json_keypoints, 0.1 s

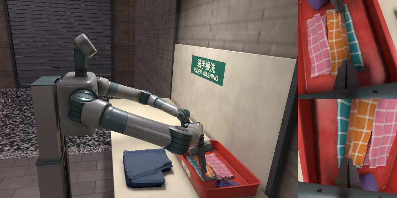R 723 -197 46, 25 -14 -96, 96 -9 26, 3. L 739 -9 46, 21 -37 -91, -96 9 -26, 2. Base. Camera 169 -1130 775, 21 93 -29, 98 -21 4
{"right": {"points": [693.1, -180.3, 161.1, 711.6, -195.9, 43.1, 733.4, -197.9, 48.9]}, "left": {"points": [713.4, 35.2, 154.2, 728.2, -8.1, 42.7, 749.5, -10.1, 48.5]}, "base": [0.0, 0.0, 0.000]}

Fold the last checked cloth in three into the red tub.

{"right": {"points": [681.9, -180.1, 159.5, 704.8, -195.5, 42.3, 723.9, -197.2, 48.0]}, "left": {"points": [703.9, 36.4, 152.9, 722.2, -7.6, 42.3, 741.5, -9.5, 48.1]}, "base": [0.0, 0.1, 0.000]}
